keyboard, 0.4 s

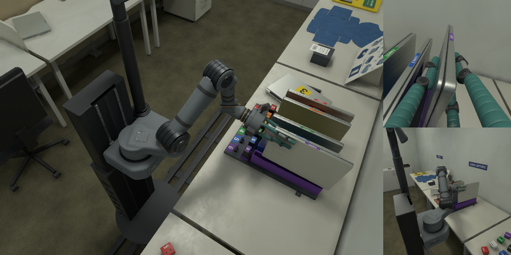R 409 925 634, 83 16 -53, -16 -85 -51, 31. Base. Camera 1192, 0 79 61, 100 0 0

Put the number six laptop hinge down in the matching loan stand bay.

> a20 f16 w13 x31
